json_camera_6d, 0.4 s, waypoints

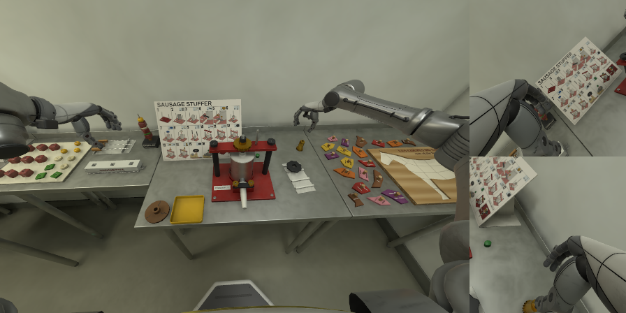R 333 -147 776, 0 69 72, -57 -60 57, 56, tips 13 15 134, 25 87 136, 7 87 135, -11 43 71. L -405 -67 509, 4 56 83, -21 82 -54, 60, tips 12 -13 134, 25 -89 135, 7 -89 136, -11 -90 132. Base. Head -3 46. Camera 635, 0 -69 -72
{"right": {"position": [0.333, -0.147, 0.776], "rotation": [-0.822, 0.408, -0.396, -0.569, -0.595, 0.568], "gripper": 0.056, "thumb": [0.013, 0.015, 0.134], "index": [0.025, 0.087, 0.136], "middle": [0.007, 0.087, 0.135], "ring": [-0.011, 0.043, 0.071]}, "left": {"position": [-0.405, -0.067, 0.509], "rotation": [0.978, 0.152, -0.145, -0.207, 0.816, -0.540], "gripper": 0.060, "thumb": [0.012, -0.013, 0.134], "index": [0.025, -0.089, 0.135], "middle": [0.007, -0.089, 0.136], "ring": [-0.011, -0.090, 0.132]}, "base": [0.000, 0.000, 0.000], "head": [-0.054, 0.803]}

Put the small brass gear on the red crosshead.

{"right": {"position": [0.375, -0.105, 0.854], "rotation": [-0.843, 0.390, -0.370, -0.538, -0.614, 0.578], "gripper": 0.056, "thumb": [0.013, 0.015, 0.134], "index": [0.025, 0.087, 0.136], "middle": [0.007, 0.087, 0.135], "ring": [-0.011, 0.043, 0.071]}, "left": {"position": [-0.405, -0.067, 0.509], "rotation": [0.978, 0.151, -0.145, -0.207, 0.815, -0.541], "gripper": 0.060, "thumb": [0.012, -0.012, 0.134], "index": [0.025, -0.089, 0.135], "middle": [0.007, -0.090, 0.135], "ring": [-0.011, -0.090, 0.132]}, "base": [0.000, 0.000, 0.000], "head": [-0.054, 0.803]}
